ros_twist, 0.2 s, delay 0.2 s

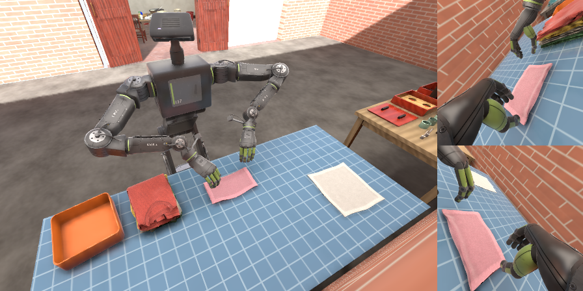R 481 -41 883, 20 13 -97, 82 52 24, 36, tips 15 21 124, 21 72 125, 4 72 125, -13 73 122, -27 74 109. L 413 163 876, 20 -13 -97, -78 58 -24, 36, tips 15 -21 125, 21 -72 125, 4 -73 125, -13 -73 122, -27 -75 109. Base. Camera 990 -262 1607, -66 33 -68, 44 90 0

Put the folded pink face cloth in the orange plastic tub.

right_twist: {linear: {x: 0.071, y: 0.015, z: 0.001}, angular: {x: -0.10, y: 0.16, z: 0.65}}
right_gripper: {position: 0.036}
right_thumb: {thumb_x: 0.000, thumb_y: 0.000, thumb_z: 0.000}
right_index: {index_x: 0.000, index_y: 0.000, index_z: 0.000}
right_middle: {middle_x: 0.000, middle_y: 0.000, middle_z: 0.000}
right_ring: {ring_x: 0.000, ring_y: 0.000, ring_z: 0.000}
right_little: {little_x: 0.000, little_y: 0.000, little_z: 0.000}
left_twist: {linear: {x: 0.011, y: -0.022, z: 0.005}, angular: {x: 0.16, y: 0.10, z: -0.61}}
left_gripper: {position: 0.036}
left_thumb: {thumb_x: 0.000, thumb_y: 0.000, thumb_z: 0.000}
left_index: {index_x: 0.000, index_y: 0.000, index_z: 0.000}
left_middle: {middle_x: 0.000, middle_y: 0.000, middle_z: 0.000}
left_ring: {ring_x: 0.000, ring_y: 0.000, ring_z: 0.000}
left_little: {little_x: 0.000, little_y: 0.000, little_z: 0.000}
cmd_vel: {linear: {x: 0.000, y: 0.000}, angular: {z: 0.00}}
